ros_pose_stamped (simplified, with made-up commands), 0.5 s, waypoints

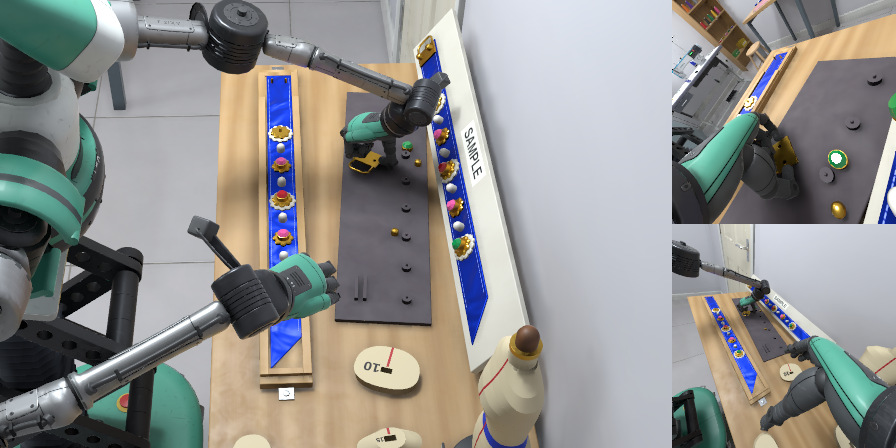R 391 -242 276, -21 37 -91, 80 60 6, 96, tips 15 -12 123, 21 106 124, 4 106 125, -13 107 122, -28 104 102. L 564 314 7, 0 0 -100, 81 -59 0, 25, tips 16 -19 106, 16 -75 107, 6 -44 72, -10 -41 64, -21 -40 58. Base. Camera 394 -1116 1305, 6 70 -71, 100 -6 2
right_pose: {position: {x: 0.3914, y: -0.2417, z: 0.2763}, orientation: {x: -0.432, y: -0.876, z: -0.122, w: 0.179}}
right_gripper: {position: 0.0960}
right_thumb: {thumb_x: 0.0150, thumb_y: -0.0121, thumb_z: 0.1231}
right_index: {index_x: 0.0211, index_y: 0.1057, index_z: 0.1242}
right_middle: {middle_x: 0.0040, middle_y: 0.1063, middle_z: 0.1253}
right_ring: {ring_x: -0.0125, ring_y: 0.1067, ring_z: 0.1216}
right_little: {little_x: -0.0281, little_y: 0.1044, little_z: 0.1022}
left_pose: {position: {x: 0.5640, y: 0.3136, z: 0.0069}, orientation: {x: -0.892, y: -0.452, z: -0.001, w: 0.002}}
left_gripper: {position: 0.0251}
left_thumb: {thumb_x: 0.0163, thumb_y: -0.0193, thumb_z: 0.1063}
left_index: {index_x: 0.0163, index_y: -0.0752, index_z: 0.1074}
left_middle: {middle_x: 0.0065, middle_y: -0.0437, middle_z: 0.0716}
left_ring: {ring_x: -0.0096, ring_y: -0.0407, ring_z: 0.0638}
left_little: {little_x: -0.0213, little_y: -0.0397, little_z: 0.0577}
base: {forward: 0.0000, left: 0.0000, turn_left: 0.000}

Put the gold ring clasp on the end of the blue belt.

right_pose: {position: {x: 0.3912, y: -0.2417, z: 0.2766}, orientation: {x: -0.432, y: -0.876, z: -0.121, w: 0.178}}
right_thumb: {thumb_x: 0.0149, thumb_y: -0.0120, thumb_z: 0.1231}
left_pose: {position: {x: 0.5594, y: 0.3213, z: 0.0585}, orientation: {x: -0.930, y: -0.367, z: 0.000, w: 0.000}}
left_gripper: {position: 0.0103}
left_thumb: {thumb_x: 0.0163, thumb_y: -0.0253, thumb_z: 0.1053}
left_index: {index_x: 0.0172, index_y: -0.0681, index_z: 0.1055}
left_middle: {middle_x: 0.0065, middle_y: -0.0437, middle_z: 0.0694}
left_ring: {ring_x: -0.0096, ring_y: -0.0407, ring_z: 0.0622}
left_little: {little_x: -0.0214, little_y: -0.0395, little_z: 0.0561}
base: {forward: -0.0001, left: 0.0001, turn_left: 0.000}
